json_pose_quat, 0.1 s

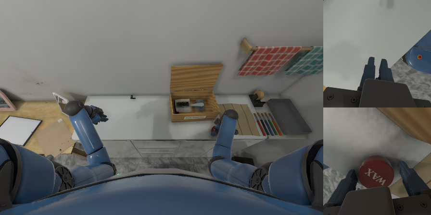R 443 -403 23, 0 0 -100, 76 -65 0, 88. L 451 358 189, 26 -18 -95, -82 -56 -12, 13. Base. Head 0 58. Camera 99 0 882, 53 0 -85, 0 -100 0
{"right": {"position": [0.443, -0.403, 0.023], "rotation": [0.000, -0.909, -0.416, -0.002], "gripper": 0.088}, "left": {"position": [0.451, 0.358, 0.189], "rotation": [0.016, 0.868, -0.471, 0.157], "gripper": 0.013}, "base": [0.000, 0.000, 0.000], "head": [0.002, 1.011]}

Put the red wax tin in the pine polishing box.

{"right": {"position": [0.443, -0.403, 0.019]}, "left": {"rotation": [0.016, 0.868, -0.472, 0.156]}}
